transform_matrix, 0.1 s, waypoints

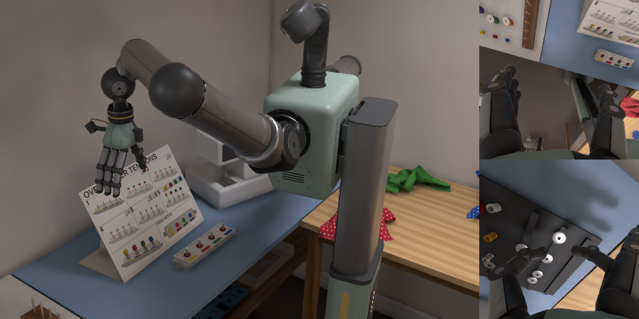R 169 -838 48, 0 0 -100, -94 -35 0, 35, tips 0 -28 129, 23 103 129, 0 25 130, -23 102 129. L 410 338 428, 0 0 -100, 0 -100 0, 126, tips 0 76 145, 23 -74 147, 0 -74 147, -23 -74 147. Base. Camera -312 1330 1047, 35 -83 -43, -92 -40 2
right matrix: 0.346 -0.938 0.001 0.169 -0.938 -0.346 0.003 -0.838 -0.002 -0.002 -1.000 0.048; gripper: 0.035; thumb: 0.000 -0.028 0.129; index: 0.023 0.103 0.129; middle: 0.000 0.025 0.130; ring: -0.023 0.102 0.129
left matrix: 1.000 0.001 -0.002 0.410 0.001 -1.000 0.001 0.338 -0.002 -0.001 -1.000 0.428; gripper: 0.126; thumb: 0.000 0.076 0.145; index: 0.023 -0.074 0.147; middle: 0.000 -0.074 0.147; ring: -0.023 -0.074 0.147
base: 0.000 0.000 0.000

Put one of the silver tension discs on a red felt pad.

right matrix: 0.320 -0.948 0.008 0.169 -0.948 -0.320 -0.008 -0.840 0.010 -0.005 -1.000 0.042; gripper: 0.037; index: 0.023 0.102 0.129; middle: 0.000 0.025 0.131
left matrix: 1.000 0.001 -0.001 0.409 0.001 -1.000 0.000 0.338 -0.001 0.000 -1.000 0.428
